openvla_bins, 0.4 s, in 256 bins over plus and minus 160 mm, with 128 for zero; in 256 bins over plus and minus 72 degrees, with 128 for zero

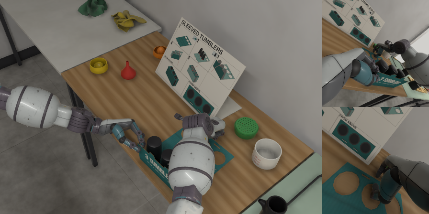R 207 138 1407, 4 66 75, 74 -52 42, 12, tips 24 35 133, 26 81 135, 8 54 93. L -83 150 1283, 63 73 -25, -72 44 -53, 0, tips 22 -49 153, 34 -63 153, 5 -67 154. Base. Camera 1125, 0 -68 -73

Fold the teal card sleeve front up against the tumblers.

128 131 131 128 128 128 23 128 129 128 128 127 129 128 128 128 128 128 128 128 128 128 0 128 128 128 128 128 128 128 128 128 128 128 128
